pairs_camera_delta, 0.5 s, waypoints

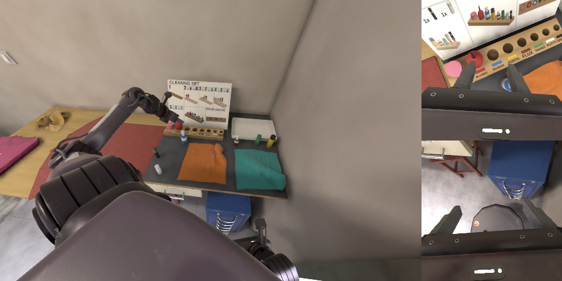R 99 352 523, -28 19 94, 96 2 28, 110. L -193 -119 814, 34 18 92, 82 43 -38, 55. Base. Head 38 48. Camera 671, 0 -66 -75

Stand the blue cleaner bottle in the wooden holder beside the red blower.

R: position x=+0 y=+0 z=+0 rotation rx=+0.1 ry=+0.0 rz=+0.0 | L: position x=+26 y=+57 z=-31 rotation rx=-3.4 ry=-8.4 rz=-6.1 | base forward=+0 left=+0 turn_left=+0.0
